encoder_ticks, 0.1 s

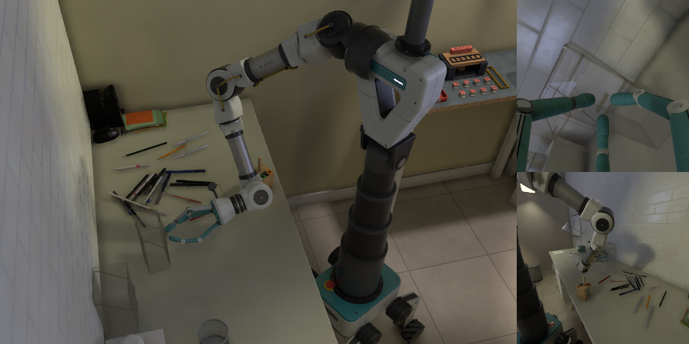R joints 49 44 -123 90 -39 -89 -37, 580 -299 128, 95 -29 -14, -14 5 -99, 22, tips 0 -17 200, 15 9 199, -15 8 199. Torso joints 496. Base. Camera 1093 723 1554, -44 -53 -72, -77 64 0
2609,2553,652,3070,1607,1041,1628,22,0,-17,200,15,9,199,-15,8,199,496,0,0,2048

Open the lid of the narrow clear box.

2613,2551,655,3057,1611,1055,1629,22,0,-17,200,15,9,199,-15,9,199,496,0,0,2048
